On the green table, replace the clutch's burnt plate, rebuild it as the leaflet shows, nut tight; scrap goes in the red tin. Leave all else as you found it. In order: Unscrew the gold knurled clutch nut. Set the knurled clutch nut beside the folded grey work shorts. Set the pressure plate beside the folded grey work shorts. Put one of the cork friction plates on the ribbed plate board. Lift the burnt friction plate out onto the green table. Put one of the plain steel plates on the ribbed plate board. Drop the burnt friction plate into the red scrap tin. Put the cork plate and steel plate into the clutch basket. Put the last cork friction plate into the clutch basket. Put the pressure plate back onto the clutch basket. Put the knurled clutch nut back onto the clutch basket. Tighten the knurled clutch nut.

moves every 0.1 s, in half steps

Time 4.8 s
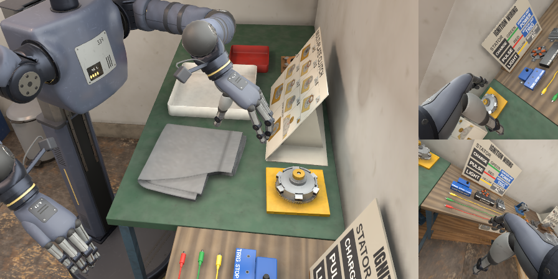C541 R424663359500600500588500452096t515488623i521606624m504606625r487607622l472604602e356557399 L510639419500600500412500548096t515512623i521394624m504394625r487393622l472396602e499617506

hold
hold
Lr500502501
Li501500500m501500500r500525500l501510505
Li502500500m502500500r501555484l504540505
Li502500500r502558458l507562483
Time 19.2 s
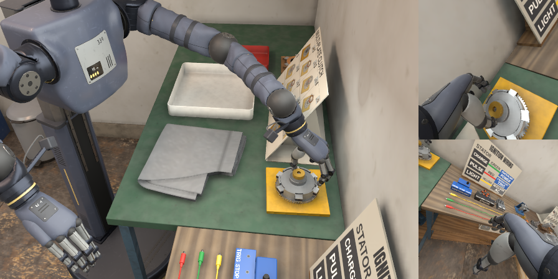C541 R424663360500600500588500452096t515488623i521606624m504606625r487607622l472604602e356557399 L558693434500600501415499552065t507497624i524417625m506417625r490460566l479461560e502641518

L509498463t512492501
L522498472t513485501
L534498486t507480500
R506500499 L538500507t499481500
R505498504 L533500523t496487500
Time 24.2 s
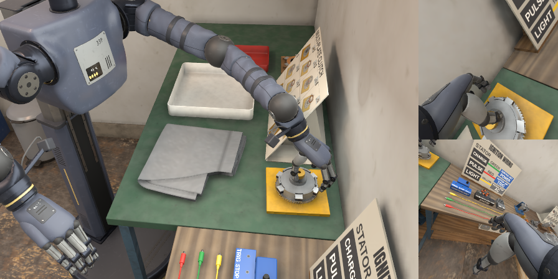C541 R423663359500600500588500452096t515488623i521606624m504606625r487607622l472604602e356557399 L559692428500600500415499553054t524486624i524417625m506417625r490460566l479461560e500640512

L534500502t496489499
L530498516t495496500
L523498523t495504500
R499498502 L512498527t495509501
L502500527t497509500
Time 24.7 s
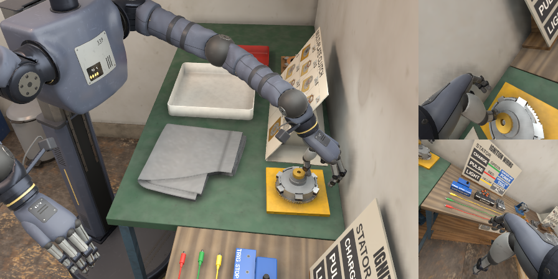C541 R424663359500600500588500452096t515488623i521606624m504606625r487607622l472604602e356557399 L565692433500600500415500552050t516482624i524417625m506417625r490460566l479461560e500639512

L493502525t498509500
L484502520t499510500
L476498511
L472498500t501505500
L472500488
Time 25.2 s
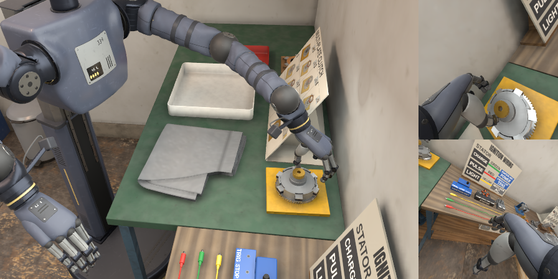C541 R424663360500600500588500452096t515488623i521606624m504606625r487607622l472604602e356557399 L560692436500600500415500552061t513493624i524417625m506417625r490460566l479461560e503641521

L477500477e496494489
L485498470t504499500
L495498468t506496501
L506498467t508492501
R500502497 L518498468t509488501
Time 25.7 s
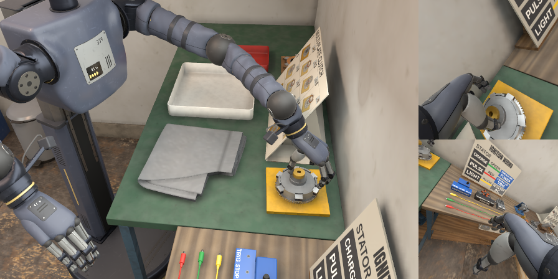C541 R423663360500600500588500452096t515488623i521606624m504606625r487607622l472604602e356557399 L558692430499600500415499553071t516503624i524417625m506417625r490460566l479461560e501640515

L530498478t506483501
R505502497 L537500499t500481500
R504500501 L536500519t496484499
L529500531t494490499
L520500536t491497500
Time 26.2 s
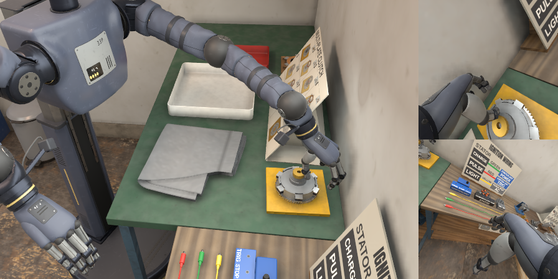C541 R424663359500600500588500452096t515488623i521606624m504606625r487607622l472604602e356557399 L565692431500600500415500552047t520479623i524417625m506417625r490460566l479461560e499638510

L507500533t493503500
L494500526t496507501
L484500518t499508501
L476500511
L473498502t501504500
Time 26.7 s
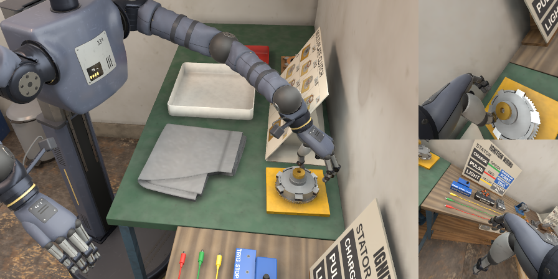C541 R424663359500600500588500452096t515488623i521606624m504606625r487607622l472604602e356557399 L562692437500600500415500552054t513486624i524417625m506417625r490460566l479461560e503641520

L473500489t502504500
L477500477t504504500
L480500467
L490498461t509499500
L503498461t511494501
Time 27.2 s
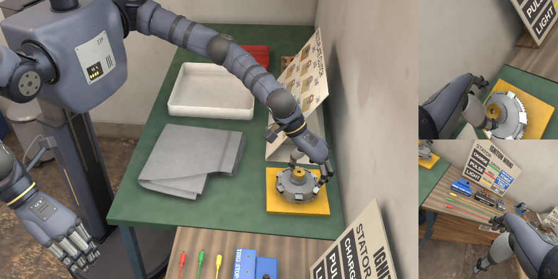C541 R423663360500600500588500452096t515488623i521606624m504606625r487607622l472604602e356557399 L557692432499600501415499552069t510501624i524417625m506417625r490460566l479461560e501641517

R500502497 L518498468t512488501
L532498479t508484500
L537500499t501483500
R504500501 L535500517t497487499
L526500528t495493500
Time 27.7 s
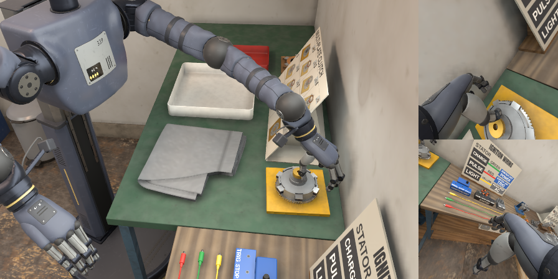C541 R423663359500600500588500452096t515488623i521606624m504606625r487607622l472604602e356557399 L563692429499600500415500552050t525482623i524417625m506417625r490460566l479461560e498638509

L518500535t492498500
L507502533t490503501e519504541
L495502529t492506501e520504546
L484500520t495507500
L476500511t498507500
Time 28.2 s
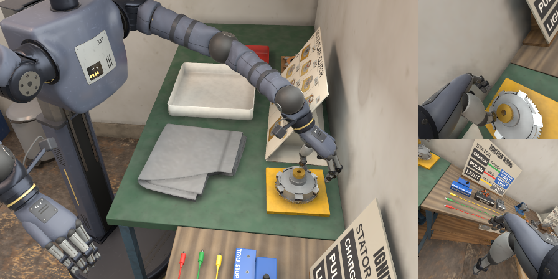C541 R424663359500600500588500452096t515488623i521606624m504606625r487607622l472604602e356557399 L563692436500600500415500552053t513485624i524417625m506417625r490460566l479461560e502640519

L473498499t501505500
L473498489
L480500487t504502500
R498500499 L486500486t506502501
Lt508500501
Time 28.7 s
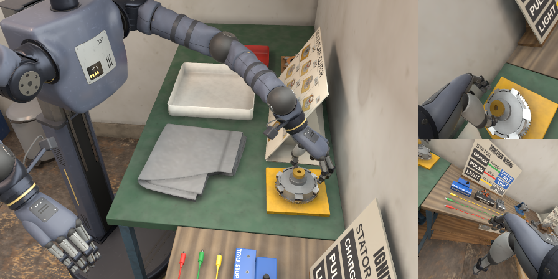C541 R424663360500600500588500452096t515488623i521606624m504606625r487607622l472604602e356557399 L558692435500600500415500552061t510493624i524417625m506417625r490460566l479461560e503641521

R498500499 Lt509498501
Lt510496501
Lt509494500
Lt509493500
L501500496t508491500
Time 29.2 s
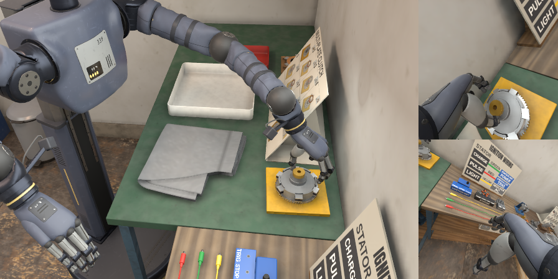C541 R423663360500600500588500452096t515488623i521606624m504606625r487607622l472604602e356557399 L558692435500600500415500552063t515495624i524417625m506417625r490460566l479461560e503641521

Lt508490500
Lt507489500
L499498494498502499500t506488500
L499498494498506499500t506487500
L498500496500510500500t506487500
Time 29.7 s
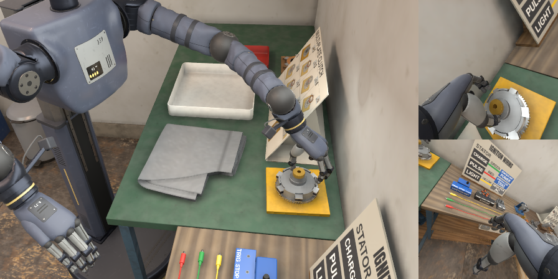C541 R423663360500600500588500452096t515488623i521606624m504606625r487607622l472604602e356557399 L558692435500600500417500555061t516493624i524417625m506417625r490460566l479461560e503641522

L495500496500516500500t506487500
L494498498499520502500t505487500
L496498499497520500500
L496500499498518499500t503490499
L496500499500520500500
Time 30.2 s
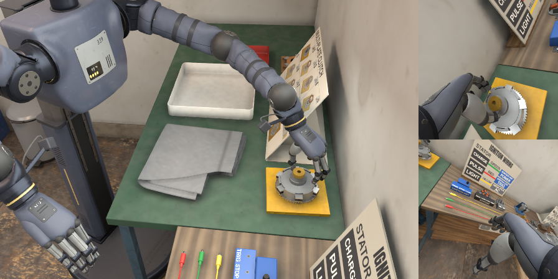C541 R423663359500600500588500452096t515488623i521606624m504606625r487607622l472604602e356557399 L556692436500600500427500569054t518486625i524417625m506417625r490460566l479461560e504642525

L494498501500520500500t501493499
L494498501500520500500t500495499
L496498502500520500500t499497500
L495498503499520502500t499500500
L493500505499518502500t498501500
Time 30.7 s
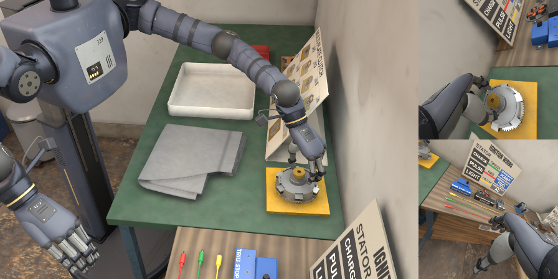C541 R423663359500600500588500452096t515488623i521606624m504606625r487607622l472604602e356557399 L554692436500600500442500581050t518482624i524417625m506417625r490460566l479461560e505642528

L493500505500518500500t498505500
L495500503500518500500t498506500
L496500502500514500500t498505500
L498500503500508500500
hold
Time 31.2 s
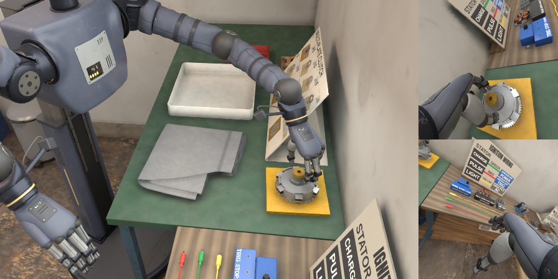C541 R424663359500600500588500452096t515488623i521606624m504606625r487607622l472604602e356557399 L553692437500600500452500588056t515488624i524417625m506417625r490460566l479461560e505643529

Lt500501500
L500500500t500499500i500501500m500501500
Lt500494500i500505500m500505500
Lt500495500
Lt500495500i500505500m500505500
Lt500496500i500505500m500505500
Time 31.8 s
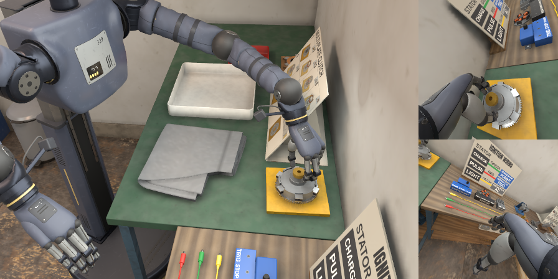C541 R424663359500600500588500452096t515488623i521606624m504606625r487607622l472604602e356557399 L553692437500600500452500588045t515483624i524423625m506423625r490460566l479461560e505643529

Li500505500m500505500
Lt500497500i500505500m500505500
Lt500497500i500504500m500505500
Lt500497500i500504500m500505500
Lt500496500i500499500m500505500
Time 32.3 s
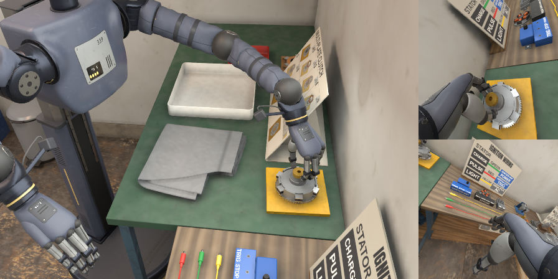C541 R424663359500600500588500452096t515488623i521606624m504606625r487607622l472604602e356557399 L553692437500600500452500588033t515478624i524429625m506431625r490460566l479461560e505643529

Lt500496500i500499500m500505500
Lt500496500m500505500
Lt500496500m500501500
Lt500496500m500500499
Lt500499500i500501500m500503499
Lt500496499i499503500m500505499r500499499l500500499
Lm500506499r500500497l501500497
L500500500500480500500t500495498i500503499
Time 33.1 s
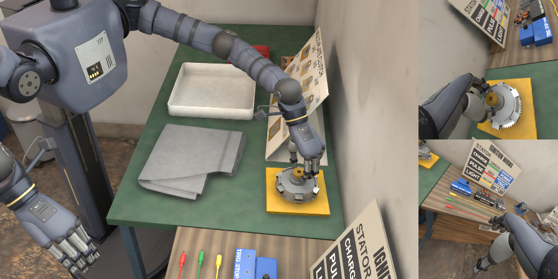C541 R424663359500600500588500452096t515488623i521606624m504606625r487607622l472604602e356557399 L553692437500600500452500588027t515474624i523429626m506434626r490460564l479461559e505643529

L499500502500446500500t500493498i500503499m500505498r500500497l501499497
L499500502500420500500t501491498i500503499m500505498r500500497l501499497
L500500500500406500500i499504500m500506498r500500497
R500500500 L498500499500396500500t501490498i499505499r500500497l500500498
L500500497500390500500t502488497r500499497l500500498
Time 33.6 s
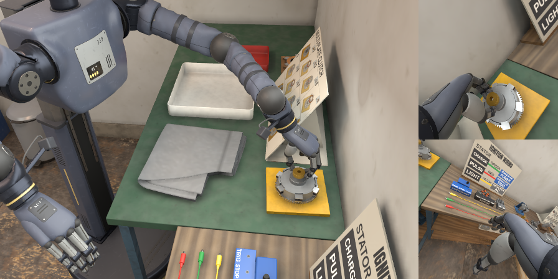C541 R423663360500600500588500452096t515488623i521606624m504606625r487607622l472604602e356557399 L553692438499600500406499534024t513473624i523431625m506438625r490460560l479460554e503644523

L499498494501394498500t504487497l500500498
L501492496501430498500t506486497r500499498l500499498
L502486494500468500500t509486497
L504478495500488500500r499499499
L502470494t510487497l500499499e502476488
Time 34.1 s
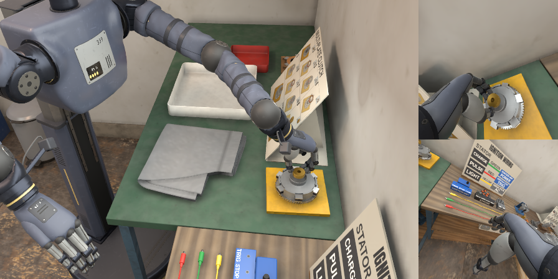C541 R424663359500600500588500452096t515488623i521606624m504606625r487607622l472604602e356557399 L552690438499600501402500481023t511474624i523432624m506439624r490459557l479459552e497641508

L503464492498498499500r500499499
L502472497t501492498i500503500m500504499r500498499
L500484500t497497500i500504500m500504499
Lt496508503i501499501m500500501r500502510l501502509
L499498502t498506503i501501501m500501502
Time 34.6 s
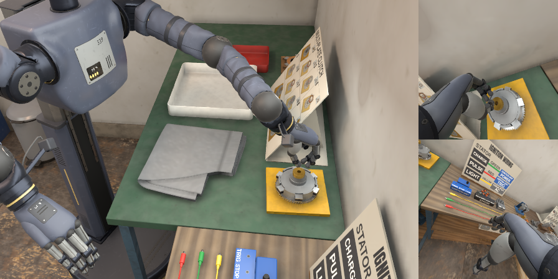C541 R424663359500600500588500452096t515488623i521606624m504606625r487607622l472604602e356557399 L553684437500600500402500480007t516462622i523436624m506443623r490458558l479460553e498638508

Lt499503502i501502501
Lt500498501m500503501
Lt500496500i500505500m500504500
Lt500496500i500505500m500505500
Lt500496500i500505500m500504500
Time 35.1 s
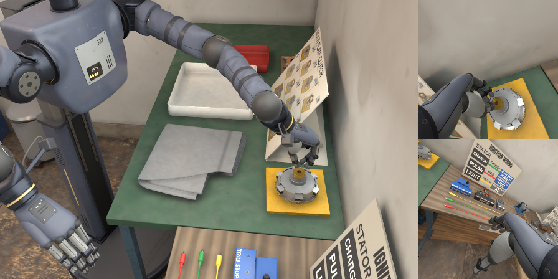C541 R424663359500600500588500452096t515488623i521606624m504606625r487607622l472604602e356557399 L553684437500600500402500480003t515463624i524441625m506447625r490460566l479461560e498638508

Lt500497500i500505500
L500500500500518500500t500510500i499493500m500486500
L500500500500552500500t500519500i500483500m500477500
L500500503500578500500t500522500i500480500m500479500
L502500504500586500500m500486500
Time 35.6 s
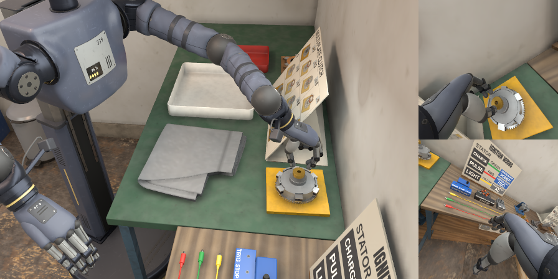C541 R423663359500600500588500452096t515488623i521606624m504606625r487607622l472604602e356557399 L553684437500600500401500512034t515477624i524428626m506429625r490460566l479461560e502640517

L500500503499586502500e523504567
L499500502499586502500
L498498499498588499500
L500500500498588499500
L501504498497568500500
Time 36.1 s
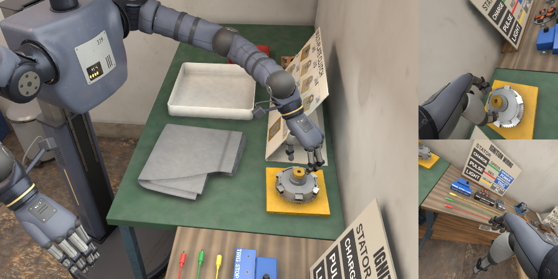C541 R424663359500600500588500452096t515488623i521606624m504606625r487607622l472604602e356557399 L553684437500600501440500580047t515484624i524423626m506422625r490460566l479461560e505641530

L498512496499532502500
L495520493
L498524496
L500526500
L500524500
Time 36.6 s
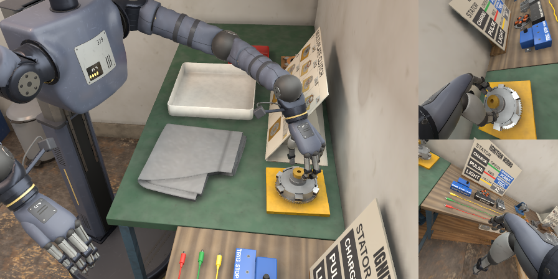C541 R423663359500600500588500452096t515488623i521606624m504606625r487607622l472604602e356557399 L552689436500600500452500587047t515485624i524423626m506422625r490460566l479461560e504643528

L500518500
hold
hold
Lt500495500i500505500m500505500
Lt500494500
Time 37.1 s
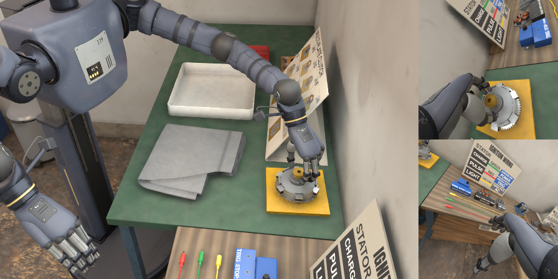C541 R424663359500600500588500452096t515488623i521606624m504606625r487607622l472604602e356557399 L552692436500600500451500587045t515483624i524424626m506423625r490460566l479461560e504644528

Li500506500m500505500
Lt500496500i500506500m500505500
Lt500496500i500506500m500505500
L500500500500502500500i500506500m500505500
Lt500496500i500501500m500505500
